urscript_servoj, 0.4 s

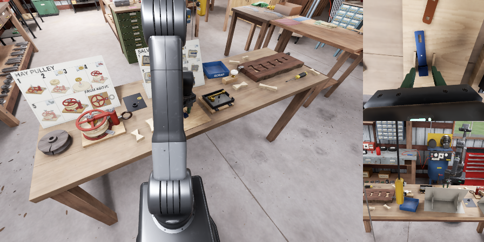R joints 6 44 91 0 45 -35, 532 -112 31, 0 0 -100, 50 -87 0, 42. Torso joints 483. Base. Camera -89 -11 663, 66 -9 -74, -13 -99 0
servoj([0.0978, 0.7700, 1.5955, -0.0033, 0.7791, -0.6163])
rq_move(158)
set_torso([0.483])
set_base([0.000, 0.000, 0.0000])

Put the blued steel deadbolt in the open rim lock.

servoj([0.0978, 0.7751, 1.6024, -0.0036, 0.7632, -0.6162])
